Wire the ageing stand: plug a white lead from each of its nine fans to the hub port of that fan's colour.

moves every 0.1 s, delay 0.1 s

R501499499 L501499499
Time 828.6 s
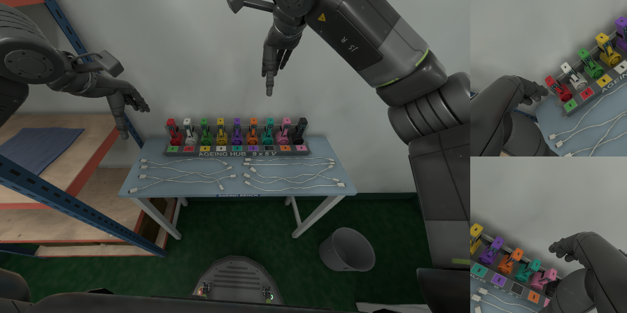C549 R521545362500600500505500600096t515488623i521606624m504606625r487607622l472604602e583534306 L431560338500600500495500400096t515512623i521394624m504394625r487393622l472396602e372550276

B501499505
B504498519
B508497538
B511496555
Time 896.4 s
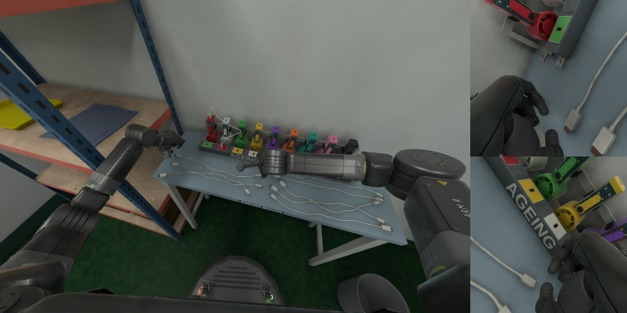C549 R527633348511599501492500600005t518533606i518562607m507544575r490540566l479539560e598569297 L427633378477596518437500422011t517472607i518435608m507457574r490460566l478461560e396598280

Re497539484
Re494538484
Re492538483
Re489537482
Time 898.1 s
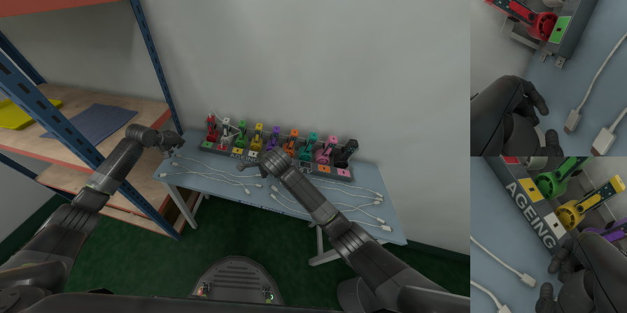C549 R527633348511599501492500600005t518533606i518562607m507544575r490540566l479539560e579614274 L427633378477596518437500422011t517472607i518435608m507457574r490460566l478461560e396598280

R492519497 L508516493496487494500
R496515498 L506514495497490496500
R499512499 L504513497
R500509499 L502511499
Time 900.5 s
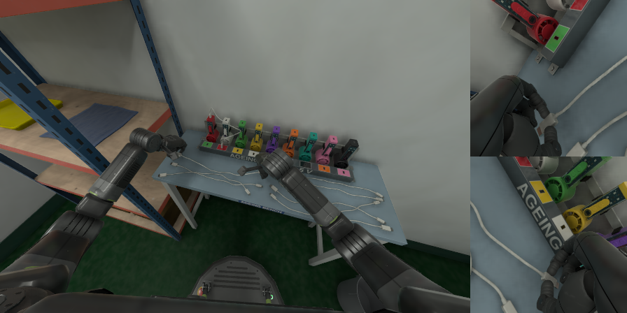C549 R527634347512599503481500598000t518536606i518558608m507544566r490541558l478540553e581613273 L433633371483598511449501414004t518467606i518441608m507456565r490460558l479460553e397602277

R516498496500490499500m500501498r500501499l500501499 L516499476499504499500t501491496i502508496r500499499l500499499
R507499497500496500500 Lt501490495i502510495m500499499r500498499l500499499
R500499499500499500500 Li501509495m500499499
Rr500501499 L500500500t501493496i501507496l500499499
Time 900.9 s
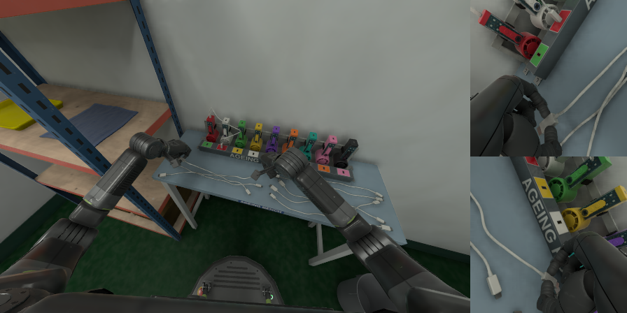C549 R533632346514599505467500594000t518536606i518558608m507544563r490541557l478541551e589611271 L439632363485598511445501417004t518467606i519441607m507456563r490459556l478459552e395603273

Li501507496r499499499
hold
L501498499
L502498499
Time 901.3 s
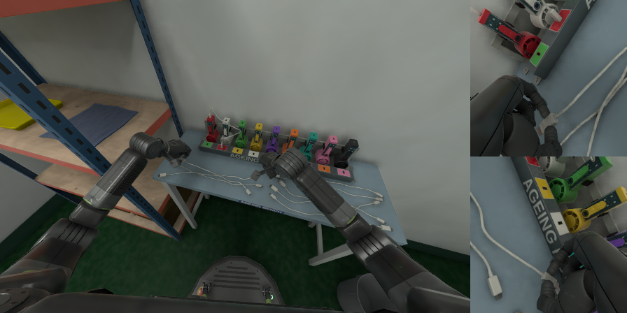C549 R533632346514599505467500594000t518536606i518558608m507545563r490542556l478541551e589611271 L439633363485598510445500417005t518467606i519441607m507455562r490457555l478458551e395603273

hold
hold
hold
R502512499502496495500 L501511498503501505500
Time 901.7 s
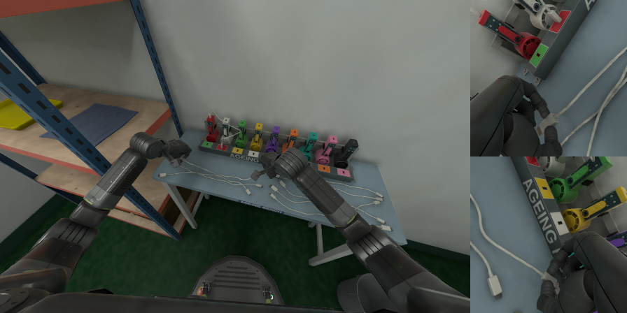C549 R533632346514599505467500594000t518536606i518558608m507545563r490542556l478541551e589611271 L439632363485598510445500417005t518467606i519441607m507455562r490457555l478458551e395603273

R502524499504492491500 L501523497506503509500
R502526498504491490500 L502526497506503509500t501492496i501508496
R501518499504494492500t502513492i503487492 L501517498505502508500t501494497i501505497
R500509499505497489500t501505498i501495498 L501509499507501510500t500498499i500502499
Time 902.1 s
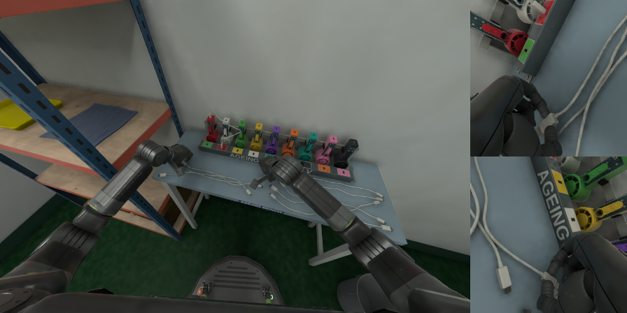C549 R533639346523597510459500591000t518536606i518558608m507545563r490542556l478541551e590612269 L439639363477596516442500418005t518467606i518441607m507455562r490457555l478458551e396605270

R500503499507499485500t500499500i500501500 L501503498510500513500t500501500i501500500
R499501498508500482500t500499500 L501502498511500515500t500502500i500499500
R499502499509500481500t500497500i500502500 L501503499511500516500t500503501i500498500
R499502499509500481500 L501502499511500517500
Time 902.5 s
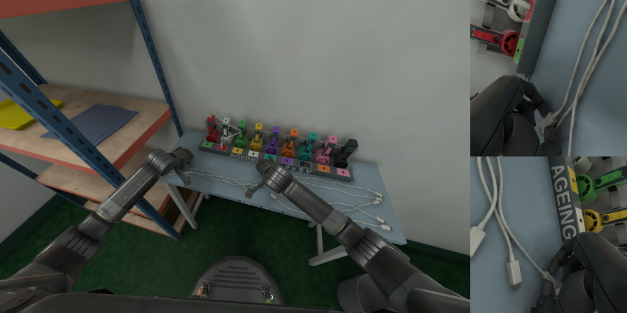C549 R534641347540590520457500590001t518535606i518559607m507545563r490542556l478541551e587613270 L439641363462588528442500419005t518467605i519439608m507455562r490457555l478458551e397608268

R499502499509500481500i499502501e490501507 L501502499511500517500
R499501499509500480500i499502501 L501502499512500516500t501503502
R500501500508501482500i499503501 L501502499511500515500
R500501500505501488500t500498502 L500502499507500510500t501503503
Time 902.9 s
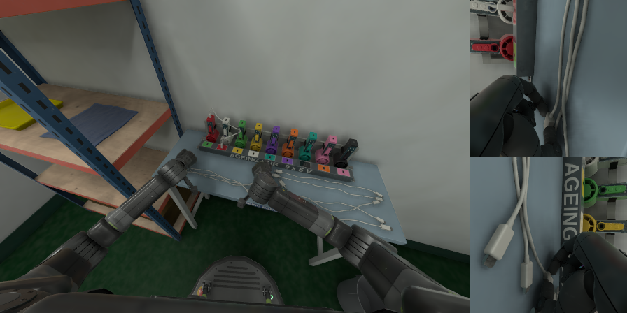C549 R534640347562573530456499590003t518534605i518560607m507545563r490542556l478541551e583613272 L439640363444572541441500419007t517468605i518438607m507455562r490457555l478458551e400611266

Ri499502501 Lm500501502r500501501l500501501
Lm500501505r500500503l500500503
Rt500501501i500498501m499499511r500498510l501498508 L499502500500499501500t501500502i500502500m499501512r500503511l501503509
Rt501504500i501495500 Lt500497501i500504500
